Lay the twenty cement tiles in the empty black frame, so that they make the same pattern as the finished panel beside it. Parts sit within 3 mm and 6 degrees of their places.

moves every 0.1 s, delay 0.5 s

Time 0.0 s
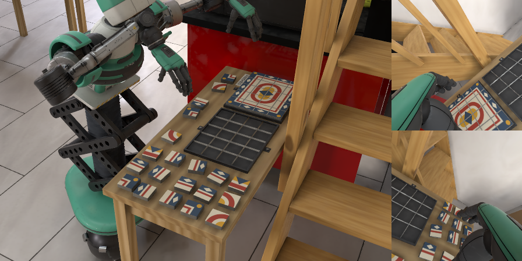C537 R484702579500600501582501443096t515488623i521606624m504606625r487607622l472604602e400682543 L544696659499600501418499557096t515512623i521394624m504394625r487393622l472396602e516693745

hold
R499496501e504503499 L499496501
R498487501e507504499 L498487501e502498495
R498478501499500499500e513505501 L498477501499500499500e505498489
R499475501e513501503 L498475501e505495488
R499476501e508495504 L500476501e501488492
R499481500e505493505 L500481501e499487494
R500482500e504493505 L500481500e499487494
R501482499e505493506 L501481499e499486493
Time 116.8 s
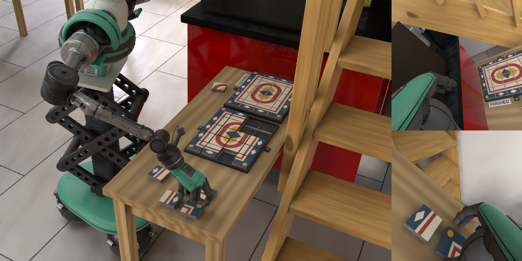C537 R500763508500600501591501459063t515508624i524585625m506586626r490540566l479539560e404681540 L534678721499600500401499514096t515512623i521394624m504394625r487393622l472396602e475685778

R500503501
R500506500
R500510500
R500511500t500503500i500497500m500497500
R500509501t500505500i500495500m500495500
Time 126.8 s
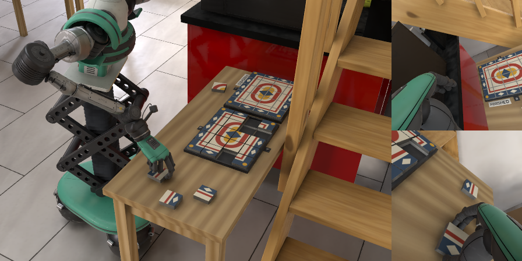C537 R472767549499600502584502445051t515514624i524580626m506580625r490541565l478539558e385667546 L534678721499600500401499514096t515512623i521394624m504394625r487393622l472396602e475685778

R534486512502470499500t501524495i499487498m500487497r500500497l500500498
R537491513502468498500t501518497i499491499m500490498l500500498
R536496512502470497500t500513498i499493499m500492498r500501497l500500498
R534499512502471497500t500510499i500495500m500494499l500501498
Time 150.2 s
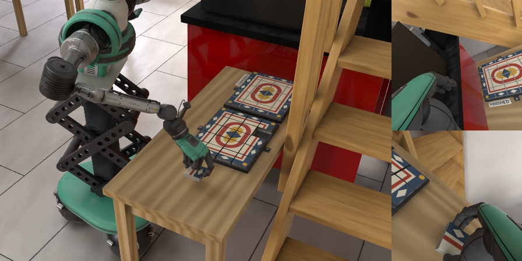C537 R508757545497600502589503455052t515513624i523579625m506579625r490541558l479540553e407682540 L534678721499600500401499514096t515512623i521394624m504394625r487393622l472396602e475686778

R549500551500500501500t502528494e558529530
R549500551501500501500t502527495i498488499m499486497r500501499
R549501551501500501500t502525496m499487497
R548502550501500501500t502523496i499489499m499488497
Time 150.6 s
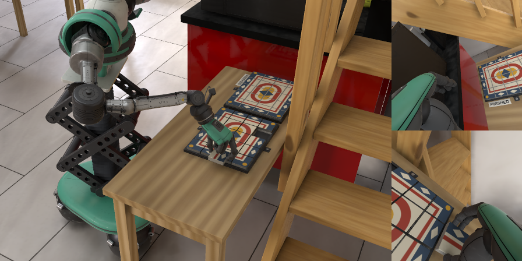C537 R530757568495600503589506454050t514513624i524578625m507579625r490542556l478541552e427702545 L534678721499600500401499514096t515512623i521394624m504394625r487393622l472396602e475685778

R543504545t502522496i499490498
R535506537500500500500t502520497i499491499m500489498
R524508525500500500500t502519497m500490498
R515507515t501520497m500489498
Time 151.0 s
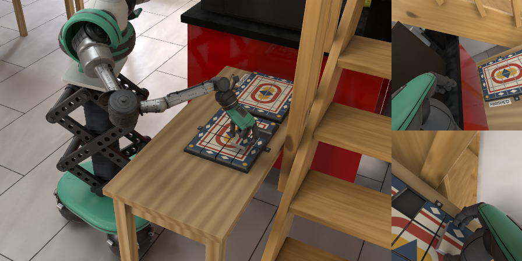C537 R550758589493600504589509454051t514513624i524579626m507579626r490543556l478542551e451712559 L534678721499600500401499514096t515512623i521394624m504394625r487393622l472396602e475685778

R507505506t501521496i499490498m499488497
Rt501523496i499489498
hold
Rt501524496i499488499m500487497
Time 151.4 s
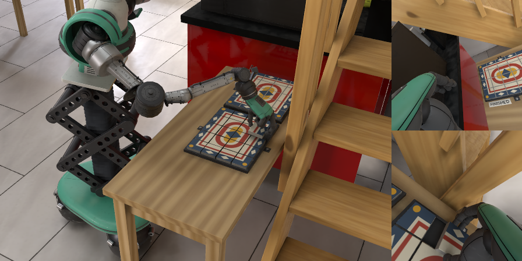C537 R562760602491600504589510454051t515513624i524579626m507579626r490543556l478542551e466713575 L534678721499600500401499514096t515512623i521394624m504394625r487393622l472396602e475685778

Rt501525496
Rt501525495
R500499500
Rt501524496
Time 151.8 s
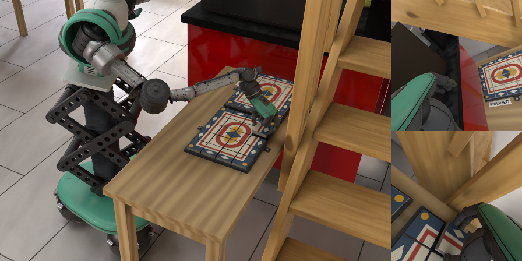C537 R564761604492600504589509454051t515513624i523579625m506579626r490543556l478542551e467713578 L534678721499600500401499514096t515512623i521394624m504394625r487393622l472396602e475685778

hold
Rt501523496i499489498m500488497
Rt501521496i499490498
R501502500499500501500
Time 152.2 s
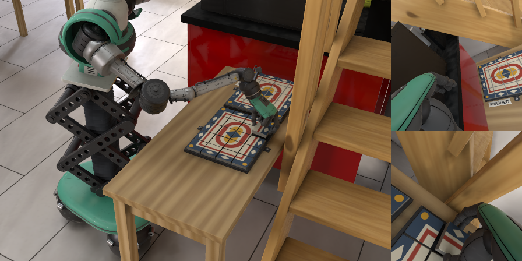C537 R564761604492600504589509454051t514513624i523579626m506579626r490543556l478542551e467713578 L534678721499600500401499514096t515512623i521394624m504394625r487393622l472396602e475685778

R501505500499500502500t501521497m499489497
R501508501t501523496m499488497
R500508500t502525496i499489499m499487497
R500507500499500500500t502526496
R500504500t502526495i499488498
hold
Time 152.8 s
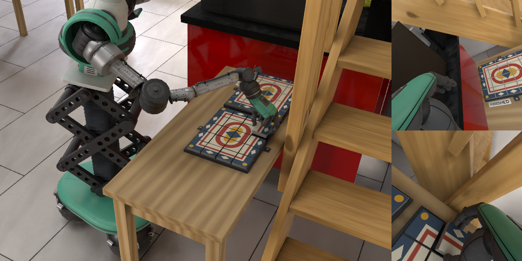C537 R564762604491599504588510454051t514513624i523579625m507579626r490543556l478542551e468713579 L534678721499600500401499514096t515512623i521394624m504394625r487393622l472396602e475685778

Rt501524496
hold
Ri500489499
R500500500t501518497i500492499m500491498
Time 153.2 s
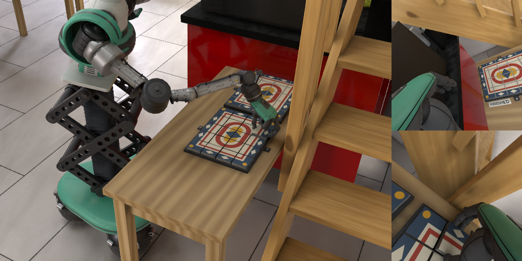C537 R564765604490599503588510454051t515513624i523579625m506579626r490543556l478542551e468714580 L534678721499600500401499514096t515512623i521394624m504394625r487393622l472396602e475685778

Rt500506500i500497500m500497500
R500501500t500499500i499500500m500501500
Rt500499500i499501500m500501500
R500499500t500499500i500502500m500502500
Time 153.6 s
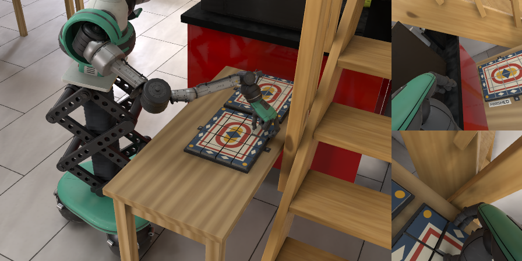C537 R564765604490599503588510454051t514513624i524579625m506579626r490543556l478542551e468714580 L534678721499600500401499514096t515512623i521394624m504394625r487393622l472396602e475685778

R499492500t500498500i500502500m500502500
R499482499t500497500i500503500m500503500e501492494
R496475497500500499500t501492500i500509500m500508500r500498504l500498503e498490489
R491473494500500499500t501488500i500513500m500513499l500499503
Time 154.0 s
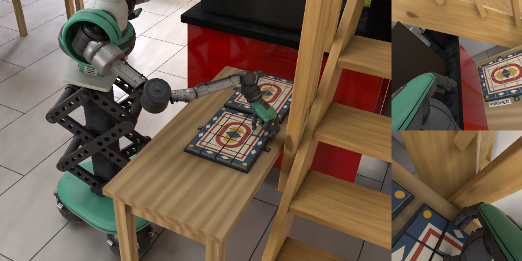C537 R564765604490599503588510454055t514511624i523580625m506581626r490543556l478542551e468714580 L534678721499600500401499514096t515512623i521394624m504394625r487393622l472396602e475685778

R482472488499500498500t501485500i500517500m500516499r500498507l501498506
R475471483499500497500t500484498i500516498m500517499r500500504l501499502
R471466479499500496500i500510498m500512500r500500502l501498503
R470461479499500496500r500500502l501499503
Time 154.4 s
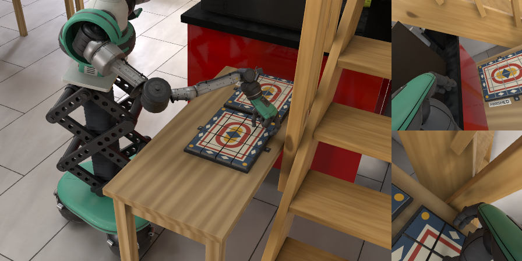C537 R563758603491600503588509454066t515506625i523587626m506586626r490542558l478541552e468712578 L534678721499600500401499514096t515512623i521394624m504394625r487393622l472396602e475685778

R473462481499500497500
R477468485499500497500r500500502
R484477489r500500502l500500501
R490486493
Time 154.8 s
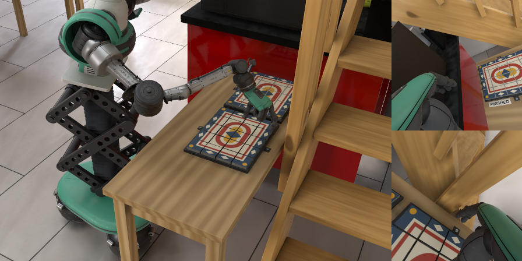C537 R554745596496600501589504454096t515489623i523605624m506605625r490541562l479539556e461710567 L534678721499600500401499514096t515512623i521394624m504394625r487393622l472396602e475685778

R496493497r500499501
R499497499500500500500
R500499500
hold
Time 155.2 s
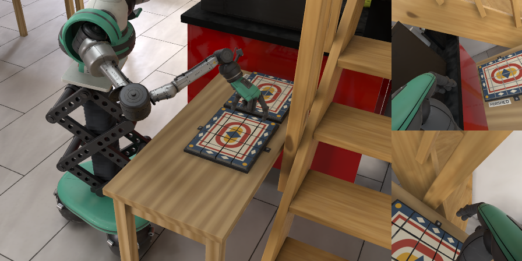C537 R546734590500600500589500454096t515488623i523605624m506606625r490541565l479539559e453706558 L534678721499600500401499514096t515512623i521394624m504394625r487393622l472396602e475685778

hold
hold
hold
hold
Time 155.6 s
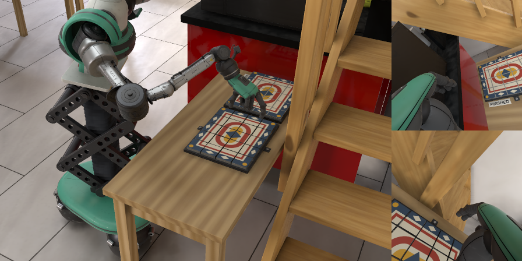C537 R545733589500600500589500454096t515488623i523605624m506606625r490540566l479539559e452706557 L534678721499600500401499514096t515512623i521394624m504394625r487393622l472396602e475685778

hold
hold
hold
hold
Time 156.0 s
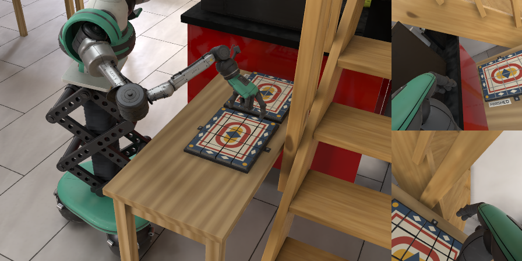C537 R545733589500600500589500454096t515488623i523605624m506606625r490540566l479539559e452706557 L534678721499600500401499514096t515512623i521394624m504394625r487393622l472396602e475685778

hold
hold
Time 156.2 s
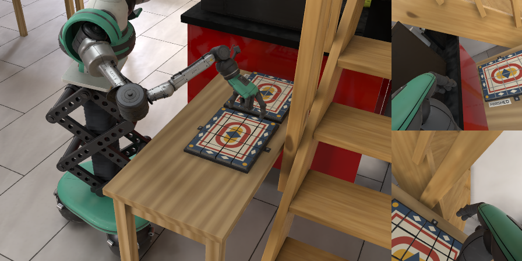C537 R545733589500600500589500454096t515488623i523605624m506606625r490540566l479539559e452706557 L534678721499600500401499514096t515512623i521394624m504394625r487393622l472396602e475685778

hold
hold
hold
hold
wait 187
done
